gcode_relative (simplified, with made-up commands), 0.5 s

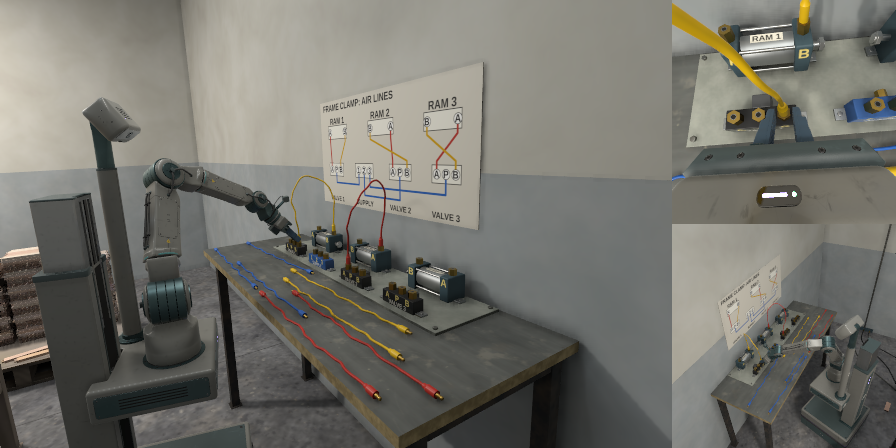R 499 399 81, 66 15 -73, 23 -97 1, 24. Base. Camera 242 -1088 429, 27 94 -20, 96 -29 -4

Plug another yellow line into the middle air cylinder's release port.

G91 G1 X-84.7 Y-18.1 Z17.3 A11.4 B8.1 C-5.0 S23.6
